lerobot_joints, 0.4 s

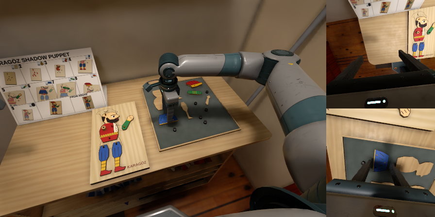R joints 79 38 -88 111 80 -88 -16, 554 -163 54, 0 0 -100, 100 -1 0, 65. L joints 104 65 -83 107 -78 107 -135, 529 410 296, 0 0 -100, 0 -100 0, 128. Torso joints 631. Base. Head -16 49. Camera 130 -20 603, 63 -18 -75, -28 -96 0
{"right_j1.pos": 79.3, "right_j2.pos": 37.9, "right_j3.pos": -88.5, "right_j4.pos": 111.0, "right_j5.pos": 80.2, "right_j6.pos": -88.2, "right_j7.pos": -16.5, "right_grip.pos": 51, "left_j1.pos": 104.0, "left_j2.pos": 64.5, "left_j3.pos": -82.8, "left_j4.pos": 107.4, "left_j5.pos": -78.0, "left_j6.pos": 107.0, "left_j7.pos": -135.0, "left_grip.pos": 100, "t1.pos": 630.9, "forward.pos": 0.0, "left.pos": 0.0, "turn_left.pos": 0.0, "pan.pos": -16.0, "tilt.pos": 48.7}

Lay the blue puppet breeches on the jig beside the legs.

{"right_j1.pos": 77.2, "right_j2.pos": 37.8, "right_j3.pos": -89.5, "right_j4.pos": 110.3, "right_j5.pos": 77.9, "right_j6.pos": -86.6, "right_j7.pos": -17.3, "right_grip.pos": 51, "left_j1.pos": 104.0, "left_j2.pos": 64.5, "left_j3.pos": -82.8, "left_j4.pos": 107.4, "left_j5.pos": -78.0, "left_j6.pos": 107.0, "left_j7.pos": -135.0, "left_grip.pos": 100, "t1.pos": 630.9, "forward.pos": 0.1, "left.pos": 0.0, "turn_left.pos": 0.0, "pan.pos": -16.0, "tilt.pos": 48.6}
